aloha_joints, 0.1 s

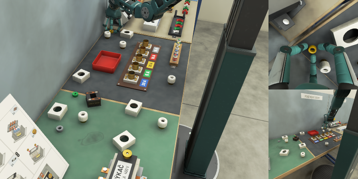R joints 36 36 57 -20 -57 -143, 520 -357 17, 6 0 -100, -40 92 -2, 35, tips 0 -27 152, 21 12 151, -23 13 152. Torso joints 667. Base. Camera 117 1059 749, 13 -77 -62, -97 -22 8
[0.636, 0.635, 0.996, -0.354, -0.991, -2.500, 0.24, 0.000, -0.027, 0.152, 0.021, 0.012, 0.151, -0.023, 0.013, 0.152, 0.667, 0.000, 0.000, 0.000]

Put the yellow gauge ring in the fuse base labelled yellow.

[0.636, 0.635, 0.995, -0.354, -0.990, -2.500, 0.24, 0.000, -0.025, 0.152, 0.023, 0.013, 0.152, -0.021, 0.013, 0.152, 0.667, 0.000, 0.000, 0.000]
